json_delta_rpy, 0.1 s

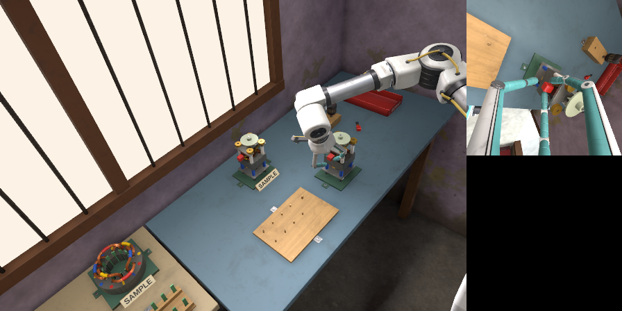R 568 -253 133, 9 -44 -89, -5 -90 44, 31, tips 0 -22 200, 19 11 200, -19 11 199. Base. Camera 95 497 1004, 59 -43 -68, -69 -71 -15

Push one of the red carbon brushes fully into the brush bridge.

{"arm": {"grip": 0.12, "index": {"index_x": -10.0, "index_y": -5.8, "index_z": 0.7}, "middle": {"middle_x": 11.1, "middle_y": -7.2, "middle_z": 0.0}}}
